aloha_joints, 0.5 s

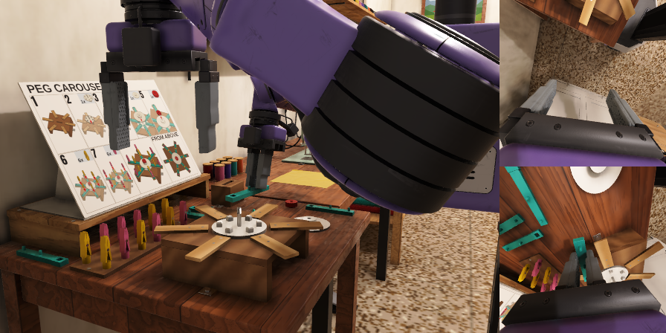R joints 70 41 108 120 -66 -103 34, 411 -45 119, 3 28 -96, -96 27 5, 17. L joints 152 95 59 124 32 162 -119, 343 396 277, 0 0 -100, -99 -16 0, 94. Torso joints 676. Base. Camera 69 793 346, 38 -90 -21, -92 -39 -1
[2.646, 1.652, 1.029, 2.163, 0.560, 2.830, -2.084, 1.00, 1.218, 0.713, 1.890, 2.097, -1.155, -1.805, 0.599, 0.18, 0.676, 0.000, 0.000, 0.000]

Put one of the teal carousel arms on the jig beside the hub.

[2.647, 1.652, 1.030, 2.162, 0.560, 2.831, -2.084, 1.00, 1.218, 0.583, 1.848, 2.126, -1.172, -1.816, 0.582, 0.00, 0.676, 0.000, 0.000, 0.000]
